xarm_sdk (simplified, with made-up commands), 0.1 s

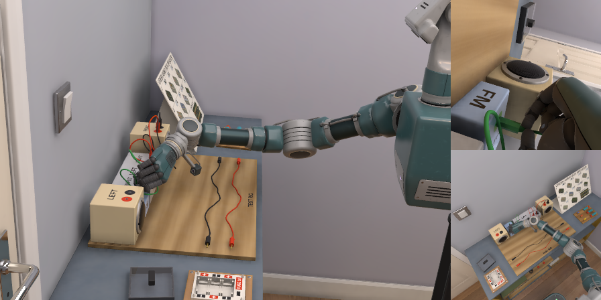R 750 -32 89, 81 38 -45, -40 91 4, 0, tips 15 38 105, 19 50 107, 7 45 63, -10 42 56, -22 42 51. Base. Camera 378 1306 776, 10 -92 -38, -99 -13 6
arm.set_servo_cartesian([749.8, -31.8, 89.4, 174.9, 62.9, -160.9])
arm.set_gripper_position(0)
arm.move_thumb(14.6, 37.7, 104.7)
arm.move_index(19.4, 49.8, 107.3)
arm.move_middle(6.8, 44.9, 62.6)
arm.move_ring(-10.2, 42.3, 56.0)
arm.move_little(-22.0, 41.8, 50.7)
base.move(0.0, 0.0, 0.0)

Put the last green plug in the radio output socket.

arm.set_servo_cartesian([751.4, -33.0, 93.9, 174.9, 63.0, -160.9])
arm.move_thumb(18.0, 34.5, 104.7)
arm.move_index(18.4, 59.4, 106.8)
arm.move_middle(6.3, 44.3, 69.8)
arm.move_ring(-10.2, 41.7, 61.2)
arm.move_little(-21.0, 40.2, 55.8)
base.move(0.1, 0.0, 0.0)
